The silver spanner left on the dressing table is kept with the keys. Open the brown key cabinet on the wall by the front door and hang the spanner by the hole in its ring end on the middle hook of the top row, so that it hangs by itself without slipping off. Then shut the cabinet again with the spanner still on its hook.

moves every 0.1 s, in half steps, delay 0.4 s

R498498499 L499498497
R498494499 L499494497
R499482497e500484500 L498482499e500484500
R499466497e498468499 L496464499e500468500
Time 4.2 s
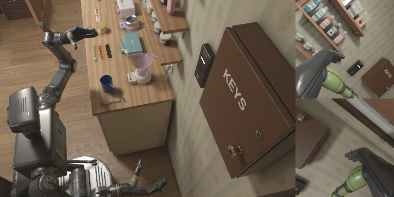C557 R503722312559491580580500441096t515488623i521606624m504606625r487607622l472604602e442799264 L424680452570487430434525429096t515512623i521394624m504394625r487393622l472396602e374767489

R499452497e500454500 L496450499e500454500
R498444499e506448500 L499444497e495446502
R499446497e506450500 L499448497e495448502
R497454497e500458500 L499454497e497456501
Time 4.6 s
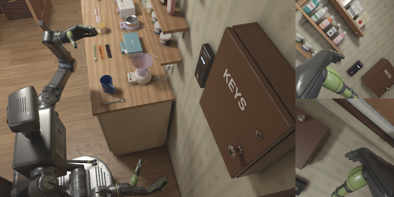C557 R503719312559491580580500441096t515488623i521606624m504606625r487607622l472604602e442797265 L424678453570487430434525429096t515512623i521394624m504394625r487393622l472396602e373765489

R496458499e498460499 L496456499e500460500
R498456499e498458499 L496456499e500458500
R499458497e498458499 L497458497e503460499
R499466497e494466500 L499464497e507468498
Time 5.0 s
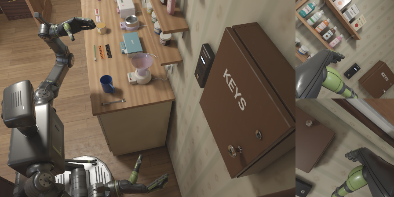C557 R503709312559491580580500441096t515488623i521606624m504606625r487607622l472604602e443786265 L424667452570487430434525429096t515512623i521394624m504394625r487393622l472396602e372754489

R496480499e491480501 L499478497e510482497
hold
hold
hold
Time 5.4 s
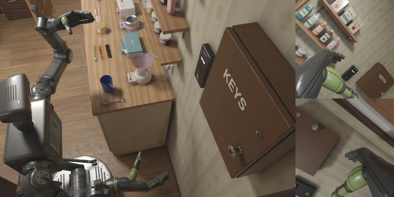C557 R503700312559491580580500441096t515488623i521606624m504606625r487607622l472604602e443777264 L424658452570487430434525429096t515512623i521394624m504394625r487393622l472396602e372745489

hold
hold
hold
Ri501500500r500492501l500499501
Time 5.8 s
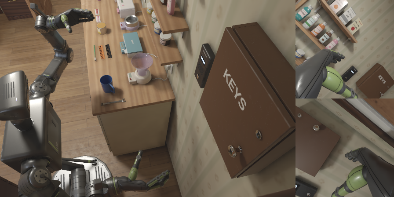C557 R503699312559491580580500441096t515488623i521606624m504606625r487607622l472604602e442775264 L424656452570487430434525429096t515512623i521394624m504394625r487393622l472396602e374743488

Ri502500500m501500500r500462496l502480507
Rm502500500r502437471l505448498
Ri502500500m502500500r502447450l507438471
Rr502474451l505459452
Rr501495473l502486462 L496498499
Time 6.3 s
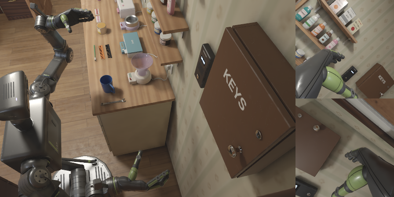C557 R503698312559491580580500441096t515488623i522605624m504606625r487601622l472603603e442775264 L424656452570487430434525429096t515512623i521394624m504394625r487393622l472396602e374743489

Rl500500482
Rr500500498
R501494496497502497500t500511501i500485501m500488500r500500498
R508486494492504493500t500512501
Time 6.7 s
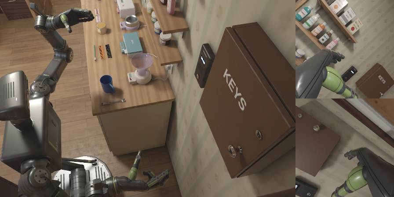C557 R503698312559491580580500441096t515488623i524605624m506606625r490540569l478538565e442775264 L424656452570487430434525429096t515512623i521394624m504394625r487393622l472396602e374743489

R513476492483508488500t500513501i500487500m500488500r500500499
R519468490477512481500t500512500i500490500m500488500
R523464489476514479500t500513500i500490500m500488500
R525464490474516478500i500495500m500489500
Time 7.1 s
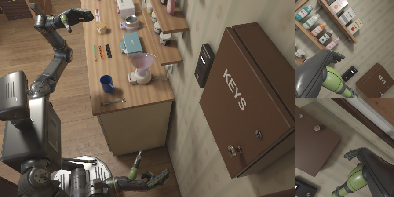C557 R504698311560491580580498440089t515494624i524596626m506600625r490540567l478539560e442775264 L424656453570487430434525429096t515512623i521394624m504394625r487393622l472396602e374743489

R525464490473516480500t500504500i500496500m500495500
R523464489473514480500t500501500m500499500l501500499
R523464489474514478500t500510499i499493499m500496499r500501498l501501498
R523464489474516478500t500503500i500498500m500497500r500501500l500500499
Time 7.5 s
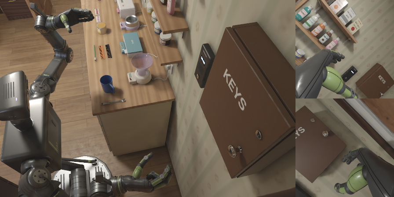C557 R509692310566496575573477435059t515509624i524582626m506585625r490540566l478539560e444770263 L424656453570487430434525429096t515512623i521394624m504394625r487393622l472396602e374743489

R523464489476514479500t500499500i500501500m500499500
R525464490474514478500t500496500r500500501l500500501
R525466490474516478500
R524466492474514478500
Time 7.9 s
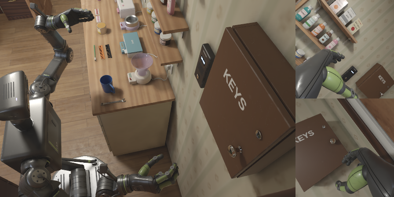C557 R515684308573499568560454435047t515516624i523577625m506580625r490540565l479539559e445765261 L424656453570487430434525429096t515512623i521394624m504394625r487393622l472396602e374743489

R525466490473514480500e506474494
R523464489473514480500e506474494
R523464489476514479500e507478498
R522466491476514479500
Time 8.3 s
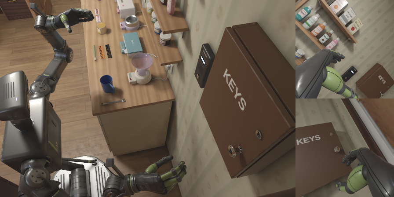C557 R521677306580499560544433440051t515513624i524580625m506580625r490541566l479539560e447761261 L424656452570487430434525429096t515512623i521394624m504394625r487393622l472396602e374743489

R524466492474514478500
R525466490474514478500
R525466490474516478500
R523466489475516480500
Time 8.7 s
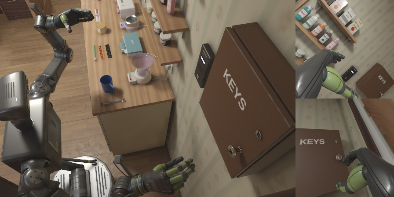C557 R527670304586498551527417452051t515513624i524580625m506580625r490541566l479539560e449755260 L424656452570487430434525429096t515512623i521394624m504394625r487393622l472396602e373743489

R524466492473514480500
R523466489474514478500
R523468489476514479500
R520472492479510482500
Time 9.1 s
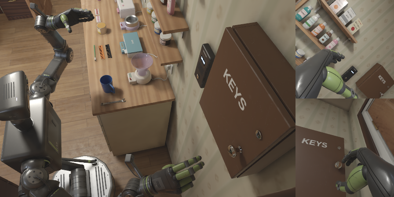C557 R533663302590493542508406468051t515513624i524580625m506580625r490541566l479539560e451750260 L424656452570487430434525429096t515512623i521394624m504394625r487393622l472396602e374743489

R515478495483508488500
R508482494488506492500
R504488495494504494500
R499494496497502497500
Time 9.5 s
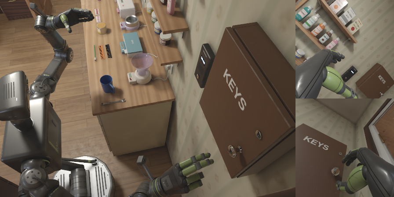C557 R539656299593486535490401486051t515513624i524580625m506580625r490541566l479539560e453744262 L424656452570487430434525429096t515512623i521394624m504394625r487393622l472396602e374743489

hold
hold
hold
R498498499
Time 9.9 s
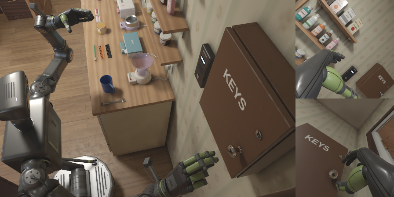C557 R541653299593483533484401494051t515513624i524580625m506580625r490541566l479539560e454740263 L424656452570487430434525429096t515512623i521394624m504394625r487393622l472396602e374743489

R500496500
R514494507
R531492513
R540490519
R540490519
R532490518501502498500
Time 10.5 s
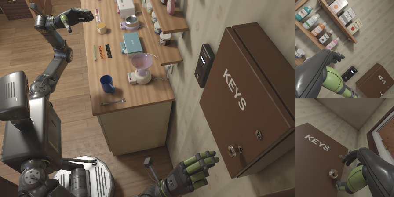C557 R543653299593483532484401495051t515513624i524580625m506580625r490541566l479539560e455739264 L424656452570487430434525429096t515512623i521394624m504394625r487393622l472396602e374743489

R527492514
R518494509
R511494504
R504496499
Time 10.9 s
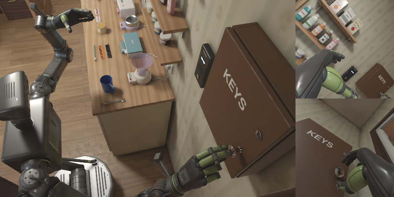C557 R551651303593483532484401495051t515513624i524580625m506580625r490541566l479539560e458736271 L424656453570487430434524429096t515512623i521394624m504394625r487393622l472396602e373743489

R501498498
hold
hold
hold
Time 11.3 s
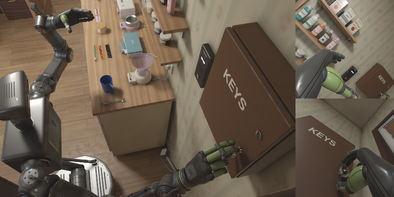C557 R555650305593482532483402495051t515513624i524580625m506580625r490541566l479539560e461733277 L424656453570487430434525429096t515512623i521394624m504394625r487393622l472396602e373743489

hold
R495496496
hold
R495496496
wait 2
R497498497t500505500i500495500m500495500
